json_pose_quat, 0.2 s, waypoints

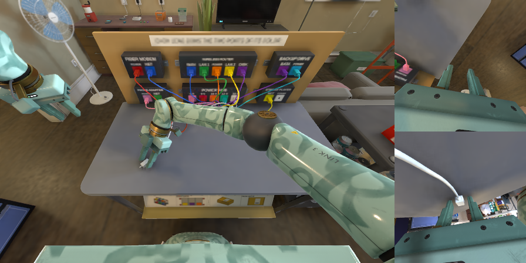R 385 189 17, -50 44 -75, -67 -75 0, 34. L 461 399 183, 20 7 -98, -35 94 0, 34. Base. Head 0 51. Camera 154 0 478, 63 0 -78, 0 -100 0
{"right": {"position": [0.385, 0.189, 0.017], "rotation": [0.127, -0.873, 0.332, 0.333], "gripper": 0.034}, "left": {"position": [0.461, 0.399, 0.183], "rotation": [0.106, -0.174, 0.979, 0.017], "gripper": 0.034}, "base": [0.000, 0.000, 0.000], "head": [-0.001, 0.894]}

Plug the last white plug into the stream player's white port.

{"right": {"position": [0.385, 0.190, 0.018], "gripper": 0.000}, "head": [0.001, 0.893]}
